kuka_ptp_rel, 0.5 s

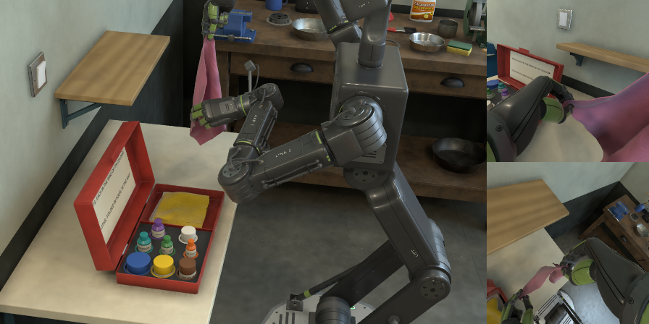R joints 148 33 -122 98 -69 92 -59, 463 -186 1236, 8 31 -95, 41 -88 -25, 0, tips 16 42 123, 25 53 125, 7 52 124, -10 43 56, -22 42 51. L joints 60 10 -77 121 -7 -112 130, 473 -49 1050, 63 -46 -63, -70 -68 -21, 0, tips 16 -44 122, 24 -55 125, 6 -54 124, -10 -43 56, -22 -42 51. Torso joints 439. Base. Camera 210 1626 1965, 6 -84 -53, -99 -10 5

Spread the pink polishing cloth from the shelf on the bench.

R: PTP_REL {A1 -0.24, A2 13.05, A3 3.57, A4 11.39, A5 -8.53, A6 -3.27, A7 -6.24}
L: PTP_REL {A1 9.25, A2 0.48, A3 -1.50, A4 2.43, A5 15.01, A6 -2.76, A7 -3.98}
SET_torso({t1 1.0})
